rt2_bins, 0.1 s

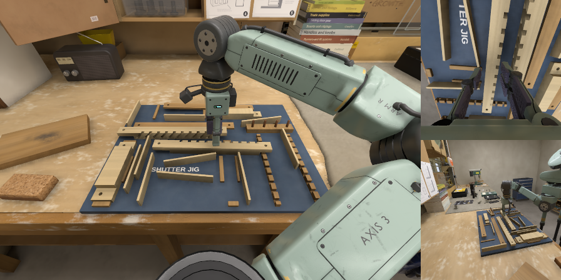R 617 -13 89, 0 0 -100, 100 8 0, 40. Base. Head 0 44. Camera 238 0 431, 72 0 -69, 0 -100 0

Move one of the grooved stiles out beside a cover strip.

0 128 125 124 128 128 124 171 128 128 128 128 128
